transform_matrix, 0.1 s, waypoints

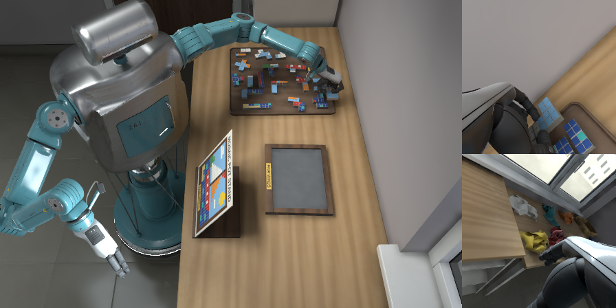R 474 -329 230, 0 0 -100, 100 0 0, 96, tips 15 -12 123, 21 106 124, 4 106 125. L 360 692 54, -1 1 -100, -64 -77 0, 9, tips 18 -30 107, 19 -63 108, 6 -45 63. Base. Camera 1015 -354 1299, -45 36 -82, 65 76 -2
right matrix: 0.000 1.000 0.000 0.474 1.000 0.000 -0.002 -0.329 -0.002 0.000 -1.000 0.230; gripper: 0.096; thumb: 0.015 -0.012 0.123; index: 0.021 0.106 0.124; middle: 0.004 0.106 0.125
left matrix: 0.769 -0.639 -0.013 0.360 -0.639 -0.769 0.007 0.692 -0.015 0.003 -1.000 0.054; gripper: 0.009; thumb: 0.018 -0.030 0.107; index: 0.019 -0.063 0.108; middle: 0.006 -0.045 0.063
base: 0.000 0.000 0.000

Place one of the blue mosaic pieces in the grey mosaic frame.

right matrix: 0.000 1.000 0.000 0.474 1.000 0.000 -0.001 -0.330 -0.001 0.000 -1.000 0.231
left matrix: 0.515 -0.857 0.001 0.405 -0.857 -0.515 0.003 0.653 -0.002 -0.002 -1.000 0.054; gripper: 0.000; thumb: 0.018 -0.036 0.103; index: 0.019 -0.054 0.104; middle: 0.006 -0.044 0.064
base: 0.000 0.000 -0.001
